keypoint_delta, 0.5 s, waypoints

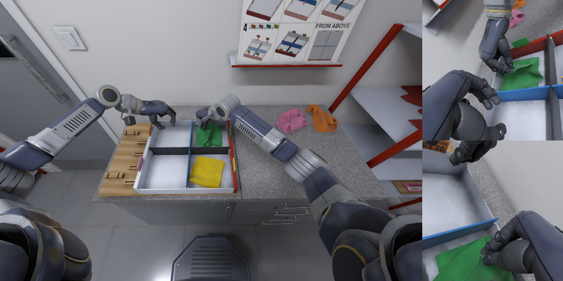R -36 541 499, -4 100 5, -63 -6 77, 0, tips 13 41 126, 23 48 125, 6 51 128, -10 43 56, -22 42 51. L -186 476 457, 15 98 9, -84 18 -52, 28, tips 15 -25 124, 24 -68 125, 6 -69 125, -10 -41 66, -21 -39 59. Base. Head 0 52. Camera 635, 0 79 61, 100 0 0

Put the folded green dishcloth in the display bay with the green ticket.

R485513514499500501501498513t504527490i497490496m499486492r500500500l500500500 L500500500496501498504499502t500500500i500500500m500499499r500500500l500500499 B500500500
